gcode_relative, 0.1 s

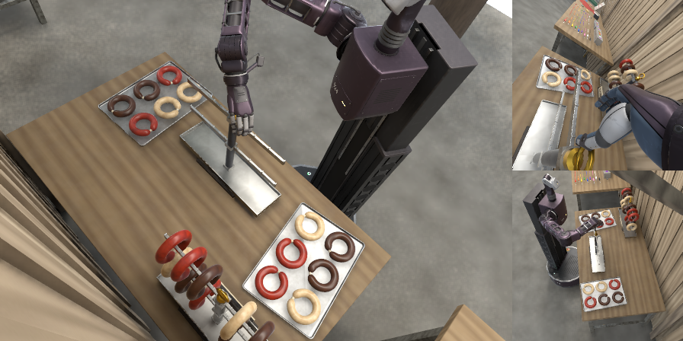R 423 19 345, 0 0 -100, -5 100 0, 57, tips 19 4 105, 18 73 105, 3 74 105, -10 75 102, -23 74 92. Base. Camera 650 608 1158, -23 -45 -86, -96 27 12

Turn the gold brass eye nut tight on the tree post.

G91 G1 X5.3 Y-1.9 Z-0.1 A0.0 B0.0 C0.0 S52.3
